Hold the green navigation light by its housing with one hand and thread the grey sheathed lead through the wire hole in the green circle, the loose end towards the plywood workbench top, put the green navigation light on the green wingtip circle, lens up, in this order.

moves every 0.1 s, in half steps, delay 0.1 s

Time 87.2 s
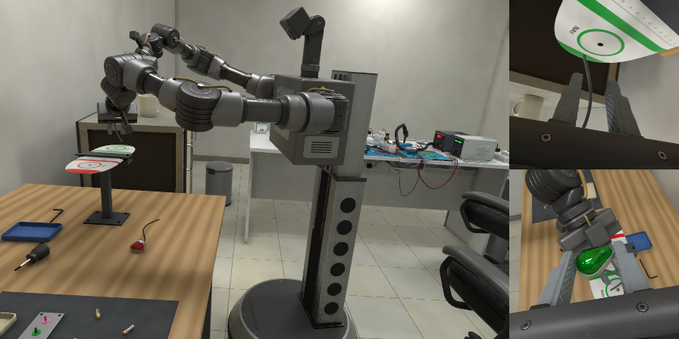C517 R400526536487555418401488508042e444506643 L390565534469569565410500457027e467530467

L489500524
L496500511
hold
L500498500
L500498500500500500474
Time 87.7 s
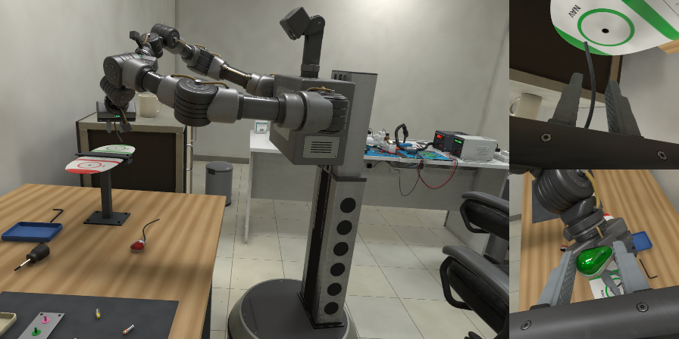C517 R400526535487555418401488508042e444506643 L388565538469569565410500456027e466529470

hold
hold
hold
hold
hold
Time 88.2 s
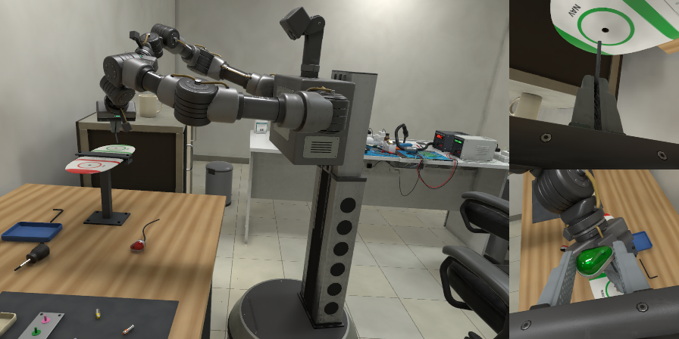C517 R400526536487555418401488508042e444506643 L388565538469569565410500456003e465529470

hold
R500502502 L500502502
R499506504 L499506504
R497510505 L497510505
R497512505500498500500 L497512505
R497510505 L497510505
R499508504 L499508504
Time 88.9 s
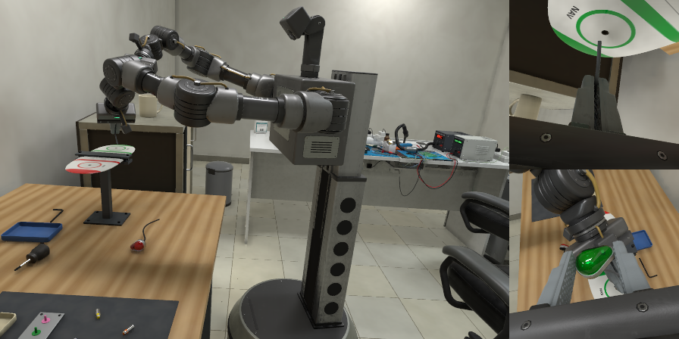C517 R400528537487555417401488507042e443508644 L387567540469569565410500457003e465530472

L500504502
hold
hold
R498502500 L498502500
R496504499 L494504499
R494508499 L494508499
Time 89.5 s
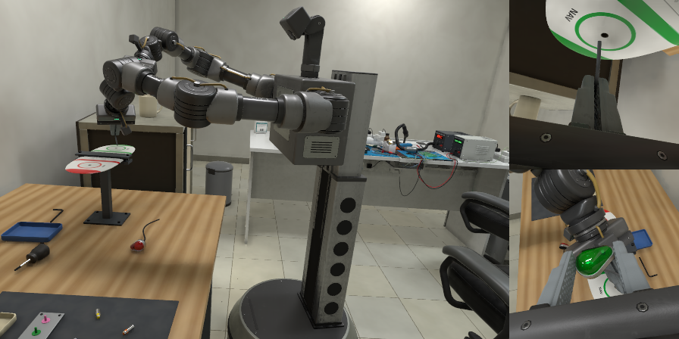C517 R399529537487555418401488507042e443509644 L387568540469569565410500456003e465530472

R494510499 L494510499
R496512499 L498512500
R500514500 L500512498
R504516499 L505516497
R507520497 L505520497
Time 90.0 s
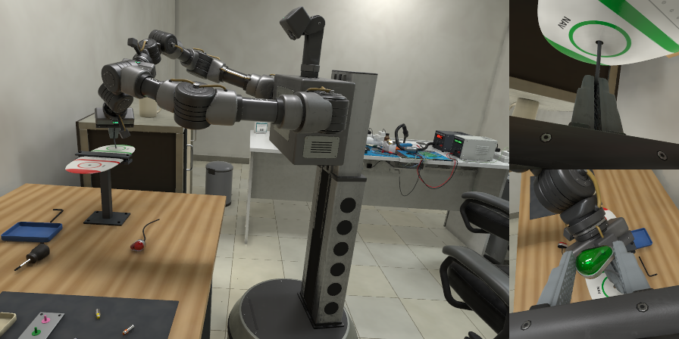C517 R399532537487555418401488507042e443511644 L386571539469569565410500456003e465532472

R507524495 L507526495
R507526495 L507526495
R507524495 L507524495
R505518497 L505516497
R502508498
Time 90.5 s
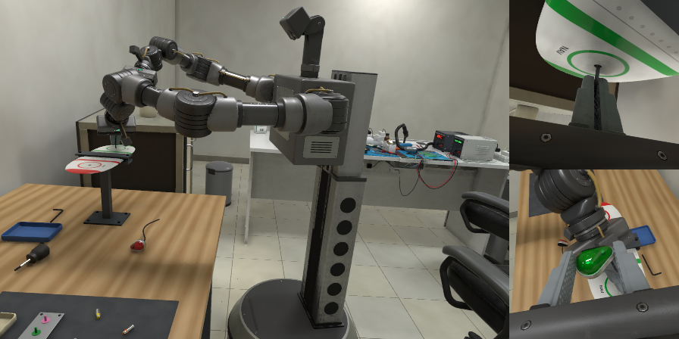C517 R400538536487555417401488507042e442514645 L388577538469569565410500456003e466537470

L502502498
hold
hold
hold
L500498500500500500537
hold
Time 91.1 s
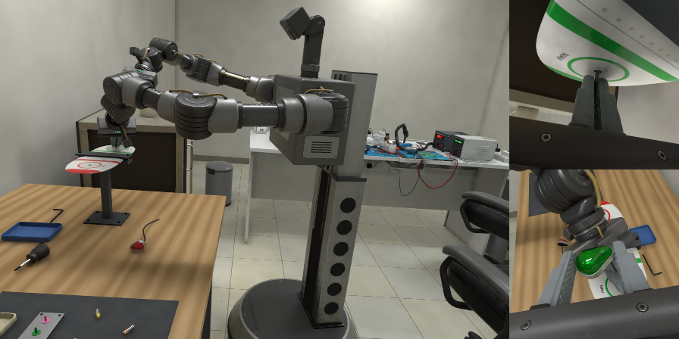C517 R400538535487555417401488507042e442515645 L388577538469569565410500456003e466537469

hold
hold
hold
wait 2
L503500496
R502500500 L506498489500500500530
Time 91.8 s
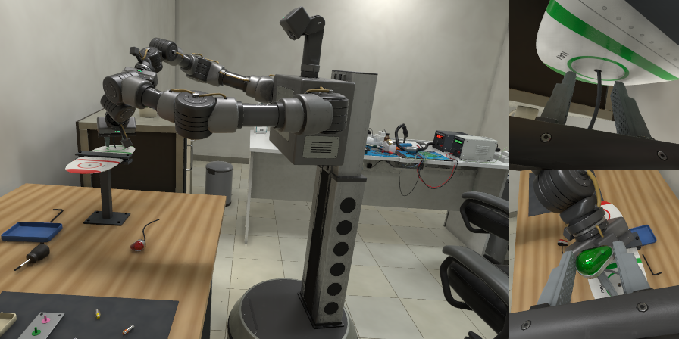C517 R400538536487555417401488507042e442515645 L388577538469569565410500456040e466537469

R504500499 L511494474
R513502498 L518486461
R523506497502500500500 L524480450
R533510497e504498513 L527474446498502500540
R540514496 L526464442498502500530
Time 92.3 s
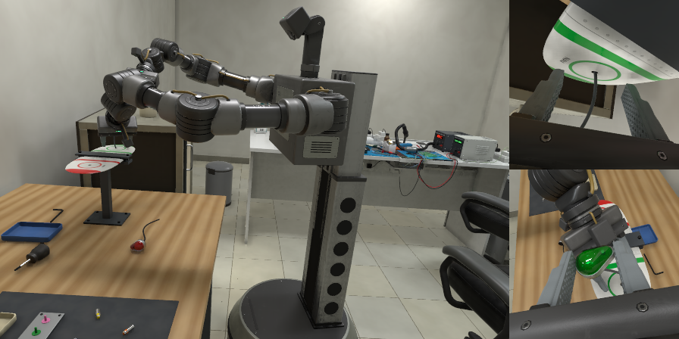C517 R403539535487556418401488507042e442515646 L392575530469569565410500456077e469537460

R537514499 L526458440
R527512499 L528458442
R516508499 L524464450
L518470461e519476467
L511482476e513478474
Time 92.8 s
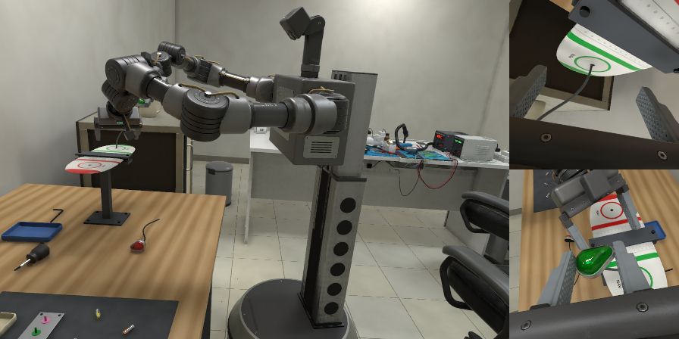C517 R410542535487556418401488507042e442517648 L398565517469570565410500457101e475532449

hold
L502498498
hold
hold
R494502499
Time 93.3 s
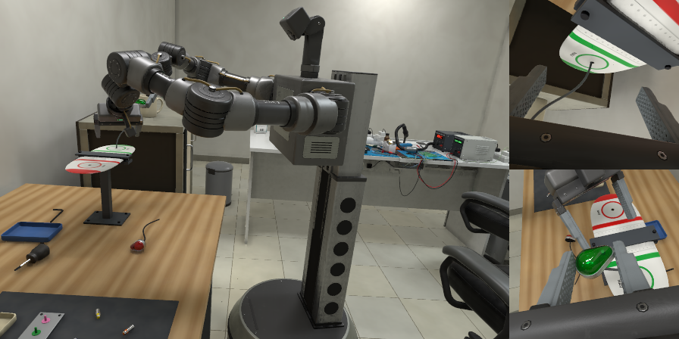C517 R410542535487556418401488507042e442517648 L399564515469570565410500457101e476530448

R486506499498502498500
R475512501
R467518501499500496500
R463520503499500494500
R463522503500500492500
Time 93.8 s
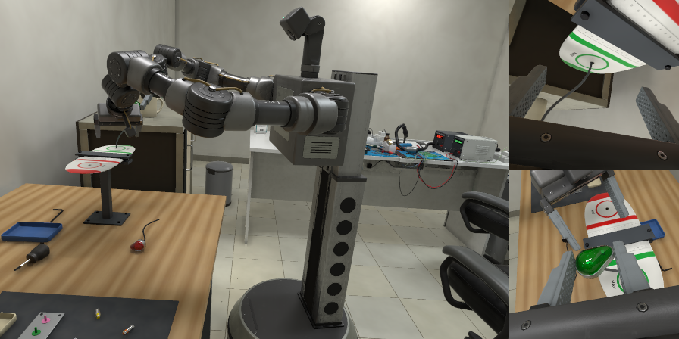C517 R404545535489556418401491507042e441519646 L399564515469570565410500457101e476530448

R462522505499502494500
R462522505499502494500
R464524505499500494500
R466528505500500492500
R467530503499500494500
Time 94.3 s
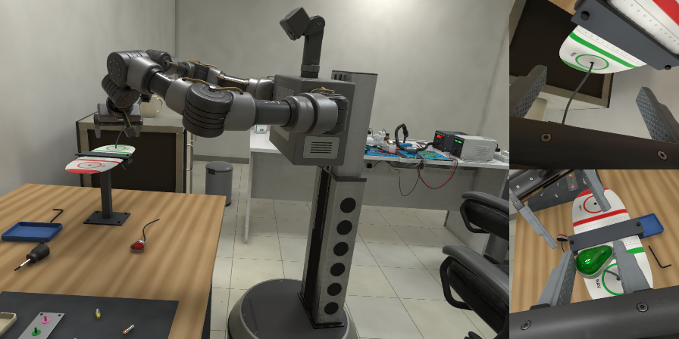C517 R395551536492556417400497508042e440522642 L399564515469570565410500457101e476530448

R467530501499500496500
R472534498498500498500
R478538498
R484542497
R491542494
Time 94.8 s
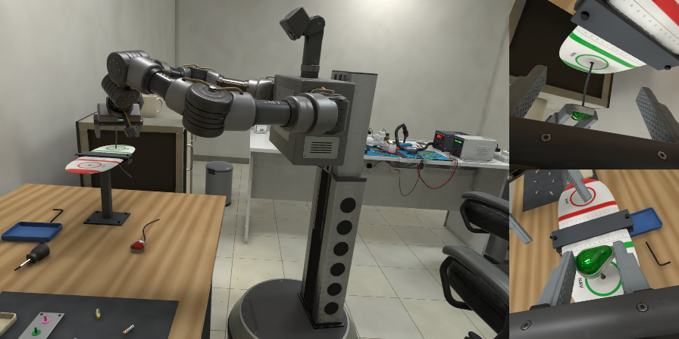C517 R388560536494555417400500508042e439526637 L399564515469570565410500457101e476530448

R497544495
R501544496
R504546499
R506544499
R506534499e499516506
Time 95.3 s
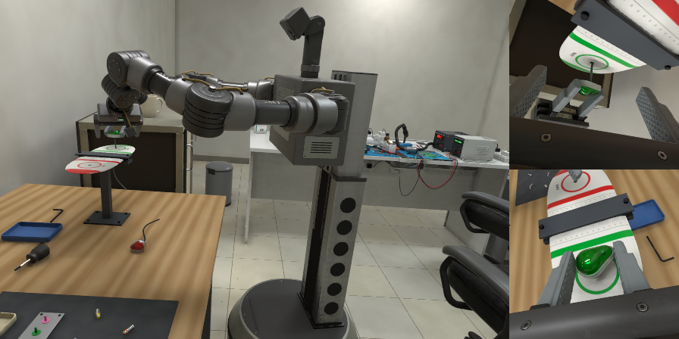C517 R388571535493555417400500508042e439533637 L399564515469570565410500457101e476530448

R504522501
R502512500
hold
hold
hold
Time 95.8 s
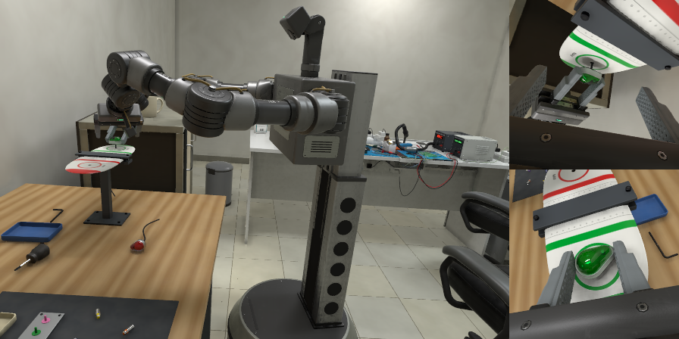C517 R389574535493555417400500508042e439534638 L399564515469570565410500457101e476530448

hold
hold
hold
hold
hold
